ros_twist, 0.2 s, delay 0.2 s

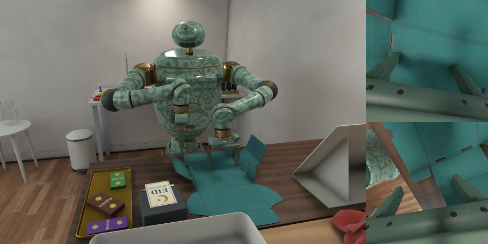R 478 -120 106, 1 0 -100, 99 -17 1, 100. L 572 37 16, 19 0 -98, -1 -100 0, 106. Base. Camera 1383 -303 518, -92 19 -34, 21 98 0

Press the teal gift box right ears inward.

right_twist: {linear: {x: 0.025, y: 0.001, z: -0.110}, angular: {x: 0.00, y: -0.01, z: 0.03}}
right_gripper: {position: 0.100}
left_twist: {linear: {x: 0.000, y: 0.000, z: 0.000}, angular: {x: 0.00, y: 0.00, z: 0.00}}
left_gripper: {position: 0.107}
cmd_vel: {linear: {x: 0.000, y: 0.000}, angular: {z: 0.00}}
